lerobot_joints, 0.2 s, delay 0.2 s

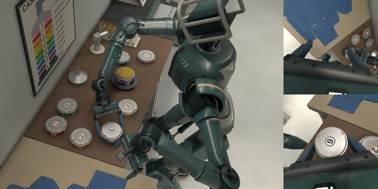R joints 90 -1 -118 72 -31 40 -78, 398 176 821, -31 63 -71, 90 45 0, 96. L joints 121 106 -95 123 -86 93 -132, 335 447 1014, 36 -8 -93, 45 -86 25, 110. Torso joints 338. Base. Camera 344 1127 2141, -4 -67 -74, -100 -3 9
{"right_j1.pos": 89.8, "right_j2.pos": -1.3, "right_j3.pos": -118.2, "right_j4.pos": 72.4, "right_j5.pos": -30.6, "right_j6.pos": 40.0, "right_j7.pos": -78.1, "right_grip.pos": 88, "left_j1.pos": 120.7, "left_j2.pos": 105.5, "left_j3.pos": -95.2, "left_j4.pos": 122.7, "left_j5.pos": -85.8, "left_j6.pos": 93.1, "left_j7.pos": -131.9, "left_grip.pos": 100, "t1.pos": 337.5, "forward.pos": 0.0, "left.pos": 0.0, "turn_left.pos": 0.0}

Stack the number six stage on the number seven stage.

{"right_j1.pos": 95.7, "right_j2.pos": 14.0, "right_j3.pos": -117.5, "right_j4.pos": 83.7, "right_j5.pos": -29.9, "right_j6.pos": 48.8, "right_j7.pos": -85.1, "right_grip.pos": 80, "left_j1.pos": 120.9, "left_j2.pos": 105.4, "left_j3.pos": -95.0, "left_j4.pos": 122.6, "left_j5.pos": -85.6, "left_j6.pos": 93.4, "left_j7.pos": -131.8, "left_grip.pos": 100, "t1.pos": 335.6, "forward.pos": 0.0, "left.pos": 0.0, "turn_left.pos": 0.0}
